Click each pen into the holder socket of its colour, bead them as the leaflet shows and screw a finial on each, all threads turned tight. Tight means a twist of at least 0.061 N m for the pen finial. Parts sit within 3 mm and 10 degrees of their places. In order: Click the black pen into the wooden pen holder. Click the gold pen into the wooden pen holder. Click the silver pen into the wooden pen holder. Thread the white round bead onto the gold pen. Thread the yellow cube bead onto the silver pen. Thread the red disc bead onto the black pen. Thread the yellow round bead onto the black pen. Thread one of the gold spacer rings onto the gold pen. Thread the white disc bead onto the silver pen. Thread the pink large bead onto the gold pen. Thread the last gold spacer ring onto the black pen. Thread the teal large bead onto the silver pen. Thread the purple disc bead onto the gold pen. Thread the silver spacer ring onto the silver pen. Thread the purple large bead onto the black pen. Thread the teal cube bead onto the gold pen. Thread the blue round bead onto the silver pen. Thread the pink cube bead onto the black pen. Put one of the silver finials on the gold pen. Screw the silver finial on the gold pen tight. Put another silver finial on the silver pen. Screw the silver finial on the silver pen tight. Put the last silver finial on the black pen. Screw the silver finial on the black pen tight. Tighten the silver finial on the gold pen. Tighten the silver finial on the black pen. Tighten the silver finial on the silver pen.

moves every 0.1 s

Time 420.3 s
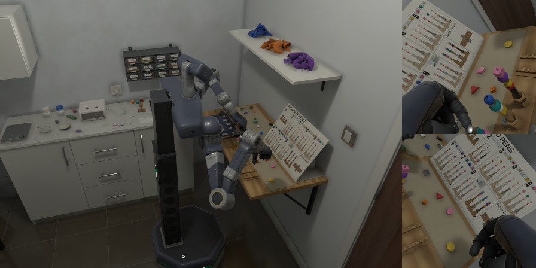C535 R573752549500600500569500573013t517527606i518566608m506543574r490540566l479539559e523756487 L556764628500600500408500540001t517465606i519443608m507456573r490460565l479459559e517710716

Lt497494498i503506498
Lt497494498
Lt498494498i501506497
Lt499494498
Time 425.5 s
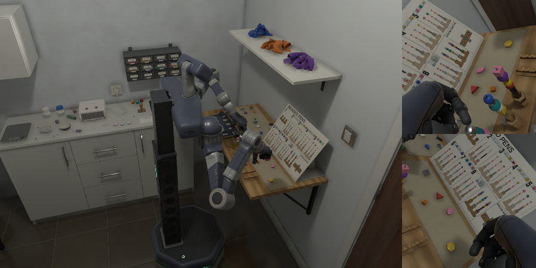C535 R573752549500600500569500573013t517527606i518566608m506543574r490540566l479539559e523756487 L556765628500600500408500540005t519468606i519439608m507456573r490460565l479459559e517710716

Lt500494498i500508498
Lt499494499i501507499
Lt499495499
Lt498496499i501505498
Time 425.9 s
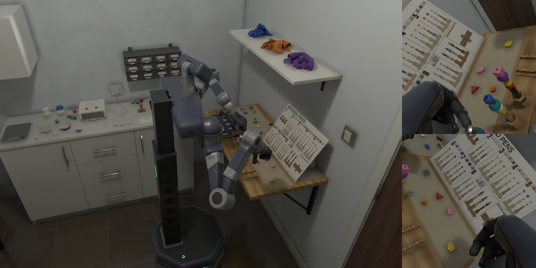C535 R573752549500600500569500573013t517527606i518566608m506543574r490540566l479539559e523756487 L556764628500600500408500540001t518465606i519443608m507456572r490460565l479459559e517710716

Li502505498
Lt497495498
Lt497494498i503506497
Lt497494498
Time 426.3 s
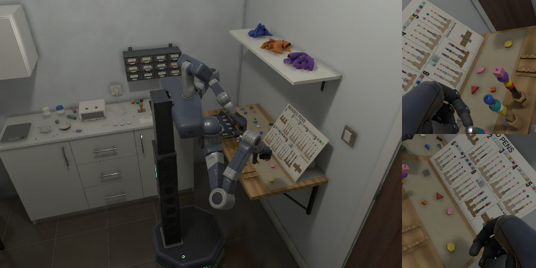C535 R573752549500600500569500573013t517527606i518566608m506543574r490540566l479539559e523756487 L556764628500600500408500540000t515465606i521443608m507456573r490460565l479459559e517710716

Lt498494498i502507497
Li501507498
Lt498499500i502502500
Lt497501500i503500500
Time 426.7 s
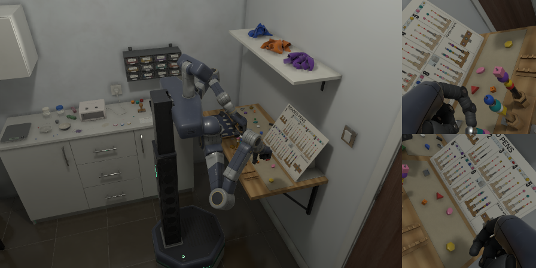C535 R573752549500600500569500573013t517527606i518566608m506543574r490540566l479539559e523756487 L556764628500600500408500540000t511463606i526445609m507456573r490460565l479459559e517710716

Lt496502500i503497499
Lt498502500i501497499
Lt503503500i497496500
Lt508503500i493496500
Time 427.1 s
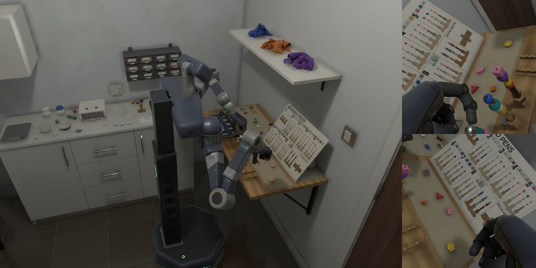C535 R573752549500600500569500573013t517527606i518566608m506543574r490540566l479539559e523756487 L556765628500600500408500540001t509466606i527442608m507456573r490460565l479459559e517710716

Lt510503500i491497500
Lt508501500i494499500
Lt504498499i497503499
Lt501495499i500507499
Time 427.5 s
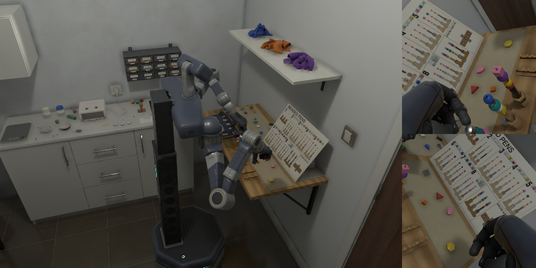C535 R573752549500600500569500573013t517527606i518566608m506543574r490540566l479539559e523756487 L556765628500600500408500540004t519467606i519440608m507456572r490460565l479459559e517710716

Lt500494499i501508499
Lt499495499i501506499
Lt498495499i501505498
hold
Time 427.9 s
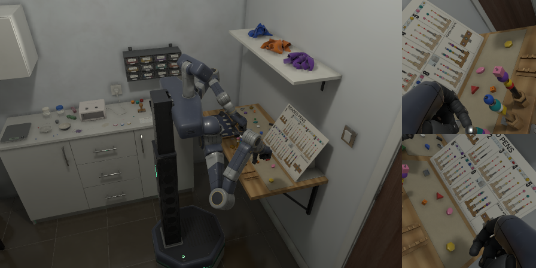C535 R573752549500600500569500573013t517527606i518566608m506543574r490540566l479539559e523756487 L556764628500600500408500540001t518465606i519443608m507456572r490460565l479459559e517710716

Lt497495498i502505497
Lt497495498i503506498
Lt497494498
Lt498494498i502507497
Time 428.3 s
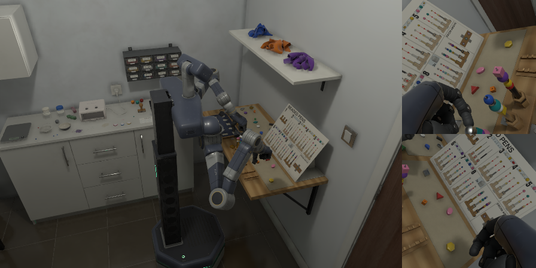C535 R573752549500600500569500573013t517527606i518566608m506543574r490540566l479539559e523756487 L556764628500600500408500540000t514465607i522444609m507456573r490460565l479459559e517710716

Lt498493498i501507497
hold
Lt497500500i502501499
Lt497502500i503498500
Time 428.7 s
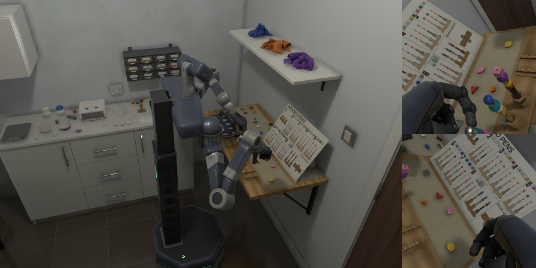C535 R573752549500600500569500573013t517527606i518566608m506543574r490540566l479539559e523756487 L556764628500600500408500540000t510463606i526445608m507456573r490460565l479459559e517710716

Lt497503500
Lt501503500i499496500
Lt506503500i494495500
Lt510503500i491496500
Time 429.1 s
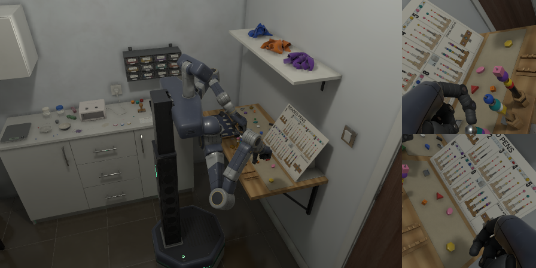C535 R573752549500600500569500573013t517527606i518566608m506543574r490540566l479539559e523756487 L556765628500600500408500540002t510466606i525441608m507456573r490460565l479459559e517710716

Lt509502500
Lt505500499i496502499
Lt502497499i499506499
Lt501494498i501508498
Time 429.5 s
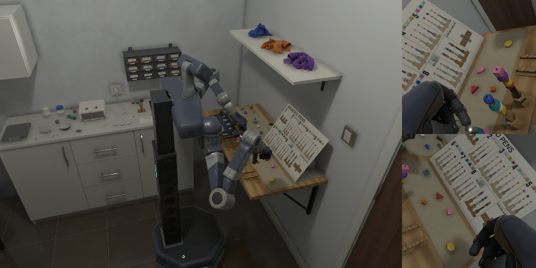C535 R573752549500600500569500573013t517527606i518566608m506543574r490540566l479539559e523756487 L556765628500600500408500540003t518467606i518441608m507456572r490460565l479459559e517710716

Lt499494499i501507498
hold
Lt498495499i501505498
Lt498495498i502505498
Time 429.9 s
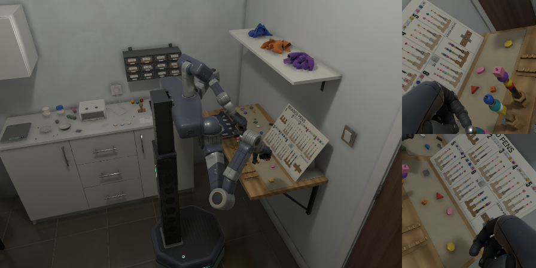C535 R573752549500600500569500573013t517527606i518566608m506543574r490540566l479539559e523756487 L556764628500600500408500540001t517465606i519443608m507456573r490460565l479459559e517710716

Lt498495498i503506498
Lt497495498
Lt497494498i502507497
Lt498494498i501507497
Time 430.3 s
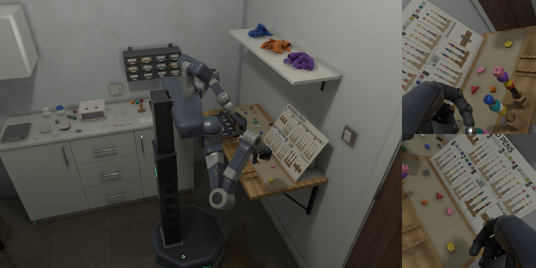C535 R573752549500600500569500573013t517527606i518566608m506543574r490540566l479539559e523756487 L556764628500600500408500540000t512464606i523444609m507456573r490460565l479459559e517710716

Lt499494498i501507497
Lt498499500i502502499
Lt496501500i503499499
Lt496502500i502497500
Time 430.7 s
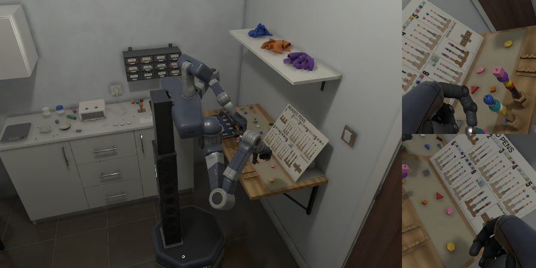C535 R573752549500600500569500573013t517527606i518566608m506543574r490540566l479539559e523756487 L556764628500600500408500540000t509464606i527445608m507456573r490460565l479459559e517710716

Lt499503500i501496500
Lt504503500i496496500
Lt509503500i492496500
Lt510503500i491497500
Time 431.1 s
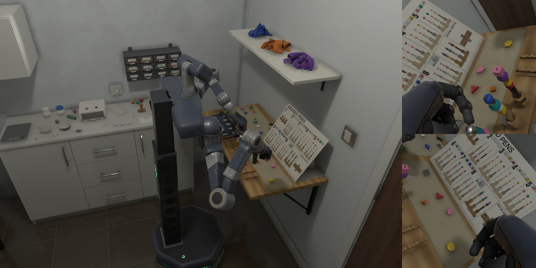C535 R573752549500600500569500573013t517527606i518566608m506543574r490540566l479539559e523756487 L556765628500600500408500540004t514467606i522440608m507456573r490460565l479459559e517710716

Lt507501500i494500500
Lt503498499i498504499
Lt501495499i501507498
Lt500494499i501508498
